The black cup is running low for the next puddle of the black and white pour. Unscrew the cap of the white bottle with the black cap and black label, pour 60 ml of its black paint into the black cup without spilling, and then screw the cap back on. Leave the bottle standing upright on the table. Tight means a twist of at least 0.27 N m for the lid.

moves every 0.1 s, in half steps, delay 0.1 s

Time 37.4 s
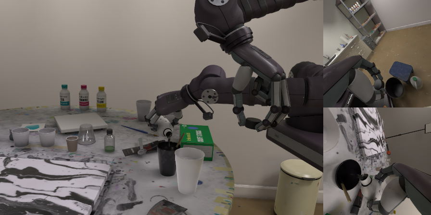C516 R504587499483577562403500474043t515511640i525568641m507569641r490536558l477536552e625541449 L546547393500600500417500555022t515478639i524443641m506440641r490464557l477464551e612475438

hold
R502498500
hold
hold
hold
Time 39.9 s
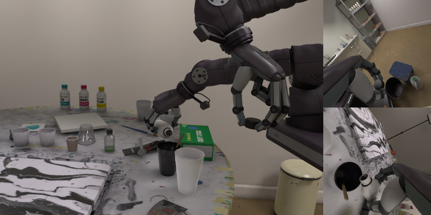C516 R504590500490591539403501474043t515511640i525568641m507569641r490536558l477536552e615517456 L546547393500600500417500555022t515478639i524443641m506440641r490464557l477464551e612475438

R499502508451500486500e431408576
R499502506453500488500e435424577
R500500504461500491500
R500498504470500493500
R500498502482500494500
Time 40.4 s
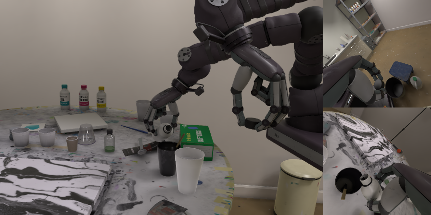C516 R504592500499600508403502474043t515511640i525568641m507569641r490536558l477536552e603498470 L546547393500600500417500555022t516478639i524443641m506440641r490464557l477464551e612475438

R502498502490500497500
hold
hold
R502498500
hold
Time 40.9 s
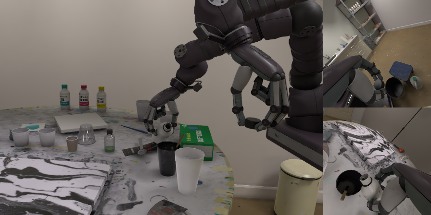C516 R504592500502600500404502474043t515511640i525568641m507569641r490536558l477536552e599495474 L546547393500600500417500555022t516478639i524443641m506440641r490464557l477464551e612475438

hold
hold
hold
hold
hold
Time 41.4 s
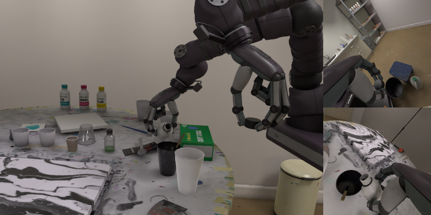C516 R504592499502600500403502474043t515511640i525568641m507569641r490536558l477536552e599495474 L546547393500600500417500555022t516478639i524443641m506440641r490464557l477464551e612475438

hold
hold
hold
hold
hold
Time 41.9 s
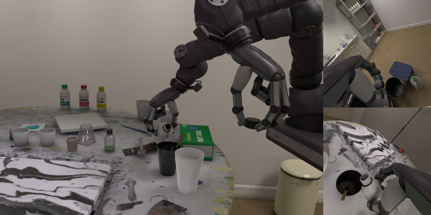C516 R504592499502600500403502474043t515511640i525568641m507569641r490536558l477536552e599495474 L546547393500600500417500555022t516478639i524443641m506440641r490464557l477464551e612475438

hold
hold
Re494478524
R502498502e490452551
Re486432575
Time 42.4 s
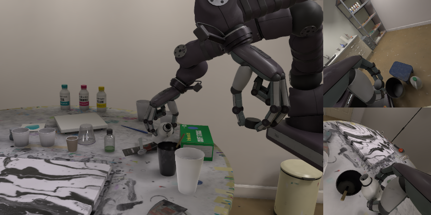C516 R504592499502600500403502474043t515511640i525568641m507570641r490536558l477536552e599492477 L546547393500600500417500555022t516478639i524443641m506440641r490464557l477464551e612475438

Re485430587
Re485438587
Re485446585
Re485456579
Re486464571
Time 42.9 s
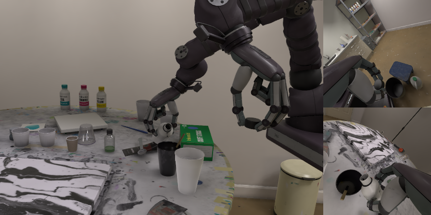C516 R504592500502600500403502474043t515511640i525568641m507569641r490536558l477536552e597481491 L546547393500600500417500555022t516478639i524443641m506440641r490464557l477464551e612475438

Re487472563
Re489478555
Re490484547 Lt500490498m500506497
Re493488540
hold
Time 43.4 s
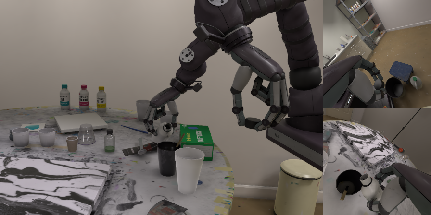C516 R504592500502600500403502474043t515511640i525568641m507570641r490536558l477536552e594475504 L546547393500600500417500555022t516478639i524443641m506440641r490464557l477464551e612475438

hold
hold
hold
R502496500
hold
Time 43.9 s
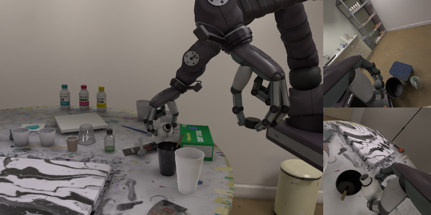C516 R504592500502600500403502474043t515511640i525568641m507569641r490536558l477536552e594474507 L546547393500600500417500555022t515478639i524443641m506440641r490464557l477464551e612475438

hold
hold
hold
hold
hold
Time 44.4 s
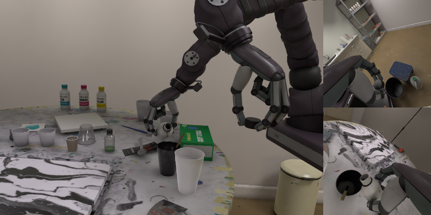C516 R504592500502600500403502474043t515511640i525568641m507569641r490536558l477536552e594474507 L546547393500600500417500555022t515478639i524443641m506440641r490464557l477464551e612475438

hold
R502486498496500500500
R504472494488500497500
R509444485476500494500
R514422475465500489500
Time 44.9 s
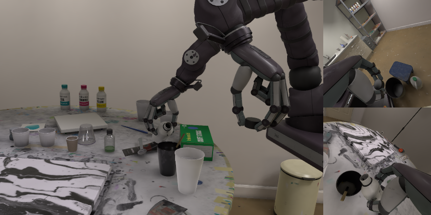C516 R504590499502600498403501474043t515511640i525568641m507569641r490536558l477536552e594473509 L546547393500600500417500555022t515478639i524443641m506440641r490464557l477464551e612475438

R519408461457502488500
R524410448453504488500
R534420433451506488500
R539434417451508490500
R546454402455512490500
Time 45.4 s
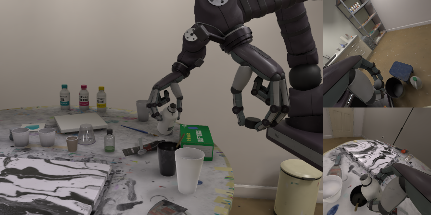C516 R508575490509595471403501475043t515511640i525568641m507569641r490536558l477536552e599467524 L546547393500600500417500555022t515478639i524443641m506440641r490464557l477464551e612475438

R551472390458514492500
R556492384464514493500
R556504384468514495500
R548508402474512498500 L502498504
R539506423480512498500 L499498508
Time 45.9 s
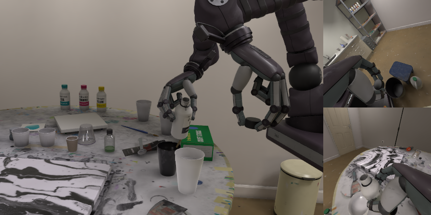C516 R519569464510582443401501484043t515511640i525568641m507569641r490536558l477536552e599466533 L546547393500600500417500555022t515478639i524443641m506440641r490464557l477464551e612475438

R531504440484510499500 L499498512
R531506446486508497500 L499498514
R531506442486506497500 L496498522
R534508431484508497500 L491498539t502490498i499505498m500506498
R537508419480510498500 L487496555
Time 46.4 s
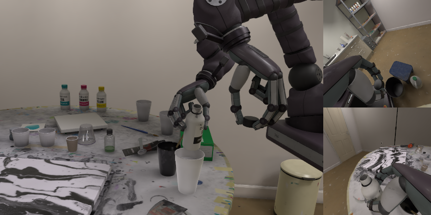C516 R525571453507576435401501490043t515511640i525568641m507569641r490536558l477536552e594468537 L545547395500600500417500555022t515478639i524443641m506440641r490464557l477464551e611475439

R540510405478514500500 L484496571
R545510395474516500500 L479496581
R545510393474516500500 L476500588e486512529
R545510399476516498500 L476504590
R537508421480514498500 L479516577
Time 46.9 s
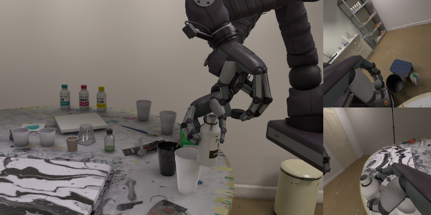C516 R534573431502564423400502499043t515511640i525568641m507569641r490536558l477536552e600469513 L541547410500600500417500555022t516478639i524443640m506440641r490464557l477464551e609477445

R527506442484510499500 L487528555
R517502465 L493534534
R509500483 L498530518
L501518508
L502508502
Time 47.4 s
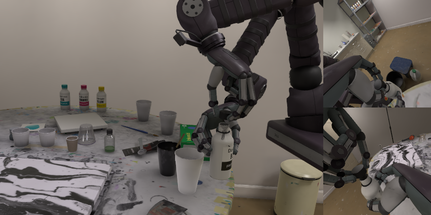C516 R538574421499557418400503504043t515511640i525568641m507569641r490536558l477536552e602471505 L538552419500600500417500555022t516478639i524443640m506440641r490464557l477464551e607479449

hold
hold
hold
hold
hold
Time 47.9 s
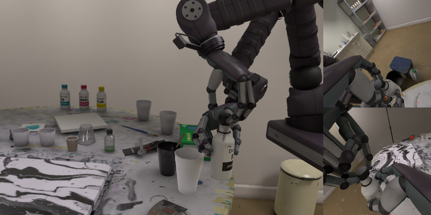C516 R538574421499557418400503504043t515511640i525568641m507569641r490536558l477536552e603471505 L538553420500600500417500555022t516478639i524443640m506440641r490464557l477464551e607479449

hold
hold
R502498500498500500500 L502500496
R502498500496500500500 L503504492
L501510492
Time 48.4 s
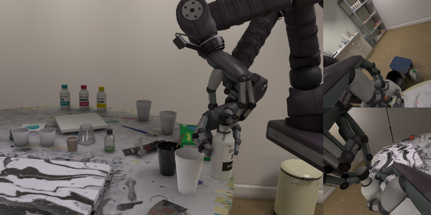C516 R538574421499557418400503504043t515511640i525568641m507569641r490536558l477536552e603471505 L538553420500600500417500555022t516478639i524443640m506440641r490464557l477464551e607479449

L502514496
R502498500498500500500 L502518498
L502518500
R502498498500492500500 L502514500
R500498498500484500500 L502510500
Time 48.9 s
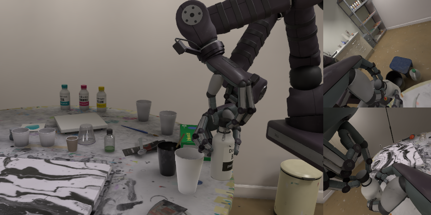C516 R538574420499555417400503504043t515511640i525568641m507569641r490536558l477536552e602471505 L538556419500600500417500555022t516478639i524443640m506440641r490464557l477464551e606480449

R496498500500470500500
R494498499500460500500 Lt500490498
R492496499500454500500
R492496501500450500500 Lt499489498i498506498
R492496501500450502500 L502500502t500488498m500507498
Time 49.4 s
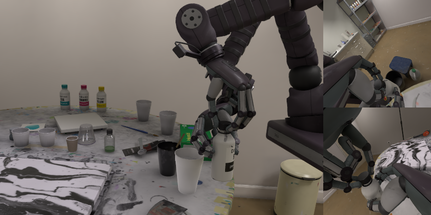C516 R538574420518555419402504481043t514511640i525568641m507570642r490536558l477536552e590474513 L538557418500600500417500555021t516478639i524444640m506440641r490464557l477464551e606480449

R490496499500450502500 Lt500486497i498507498m500507497
R492498497500450500500
R492498497500450500500
R496498498502456500500t507549485i495473491
R496498500502466500500
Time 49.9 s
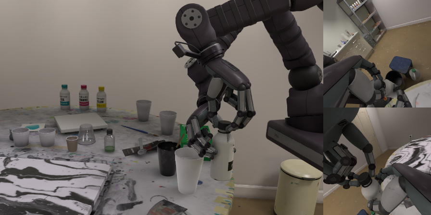C516 R538574420542555428412503452043t513511640i525568641m507570642r490536558l477536552e583479514 L538557419500600500417500555021t515478639i524444640m506440640r490464557l477464551e606480449

hold
R500498500500490500500
hold
R502498500 Lt500488498i499505498m500506498
Lt500490498m500505498
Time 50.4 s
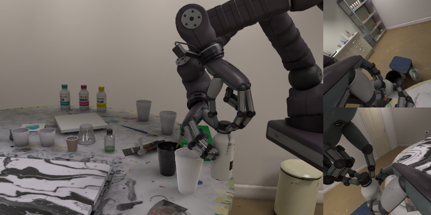C516 R537574420552555435421503439043t514510640i524568642m507569641r490536558l477536552e581482511 L538557419500600500417500555021t516478639i524444641m506440640r490464557l477464551e606480449

hold
hold
hold
hold
hold
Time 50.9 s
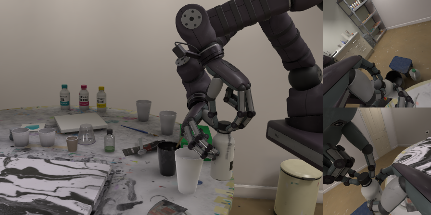C516 R537574420552555435421503439043t514510640i524568642m507569641r490536558l477536552e581482511 L538557419500600500417500555021t515478640i524444640m506440640r490464557l477464551e606480449

L502498502500514500500
L502498502500530500500t500483496i498508497m500508497r500500501l500501502
L502498502500564502500t501473492i497513495m500513495
L504500502500594502500t502465488i497516493m499517493
L504500502500616502500t503462486i497518492m499519491
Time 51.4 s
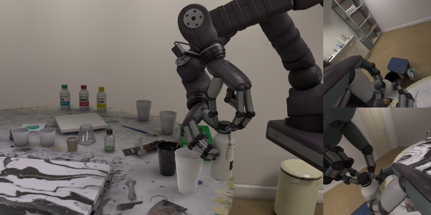C516 R537574420552555435421503439043t514510640i524568642m507569641r490536558l477536552e581482511 L538557418500600500425500566020t515478639i523444640m506440640r490464558l477465553e608478449

L504498502500628500500t504459484i496520491m499521490l500500499
L502498502500632500500i496520490r500500499
L502500504500632500500m500522489
L504500504500632500500
L504500504500632502500
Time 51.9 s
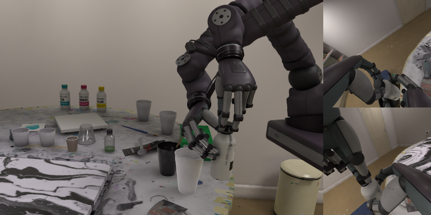C516 R538574420552555435421503439043t515510640i524568642m507569641r490536558l477536552e581482511 L538557418500600500508499600018t516475639i525446640m505440641r490464558l477465552e630464440

L504500502500632502500
L506500502500632502500
L506500502500626502500
L504498502500618502500
L504498500500604504500
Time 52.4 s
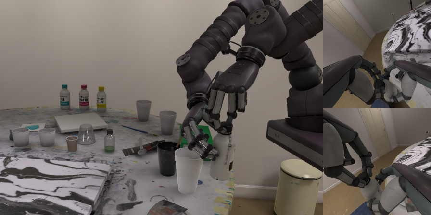C516 R537574420552556435421503439043t516510640i524568642m507569641r490536558l477536552e581483511 L538558419501600500577499563017t516475639i525446639m505440641r490464557l477465552e644461427

Rt504550484i497473489 L502498498500588504500
L502498498500576502500
L500498498500568502500
L500498498500564502500
L500498498500564502500
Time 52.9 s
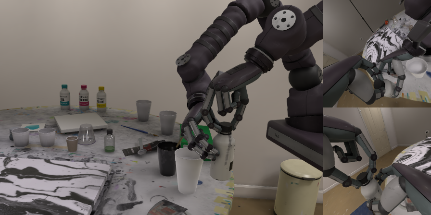C516 R537574420552555435421504439043t516510640i525568642m507569641r490536558l477536552e581483511 L539558419501600500600499502017t516476639i525447639m505440641r490464557l477465552e648463417

L500498498500566500500
L500500500502566500500
L500500502502572500500t501461484i494518492
Rt502550484 L500498502502584500500
L500498500502596500500
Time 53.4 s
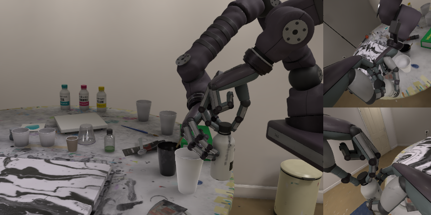C516 R537574420552556435421504439043t517510640i526568642m507569641r490536558l477536552e581483511 L539558419501600499593499463017t517476639i525446639m505440641r490464557l477465552e645465412

L500498500502610500500
L500498498504622502500
L500498498504628500500
L500500496504630500500
L500500496502624500500
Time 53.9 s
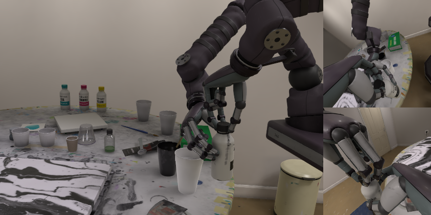C516 R537574420552555435421504439043t516510640i526568642m507569642r490536558l477536552e581483511 L539558419500600499535499406018t516475639i523445640m505440641r490464557l477465552e629476401

Rt501550484 L500500496502616500500
L500498496500600500500
L500498498500582500500
L500498498500560500500t497462484
L500500498500542500500
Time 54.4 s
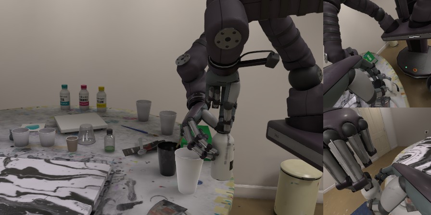C516 R537574420552555435421504439043t516510640i526568642m507569641r490536558l477536552e581482511 L539558419500600500470500405017t522475639i523444641m504442641r490464557l477465552e617485400

Lt492463484i497521490
L500500498498512500500
Lt490464485
Li496517492m501522488
hold
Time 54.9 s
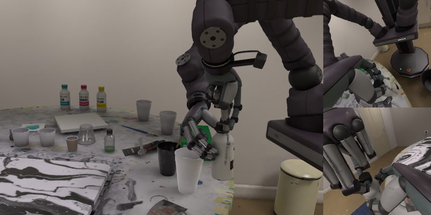C516 R537574420552555435420504440043t516510640i526568642m507569642r490536558l477536552e581482511 L539558419500600500453500412013t522472638i525448639m504441641r490464557l477465552e613488400

Lt490465486i495515493
L500498500t494466486i497510497m497529486
Lt507478490i497512495m497518492
Lt508479491i498512495
Lt504511507i503492505m498501502r501502506l501502505
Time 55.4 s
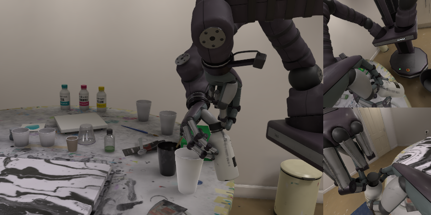C516 R537574420552555435421504439042t513512640i527569642m506569642r490536558l477536552e581482511 L539558419500600500452500412000t511454633i521460636m508447639r490464557l477465552e613488400

Lt503508506i503494505m497505501r501504513l501504511
Ll501503510
Rt508548485i494472489 Lm499507499
Lt503501501i500500501m499505498l500500501
Lt504489496i498506497m499510494r500500496l500500497
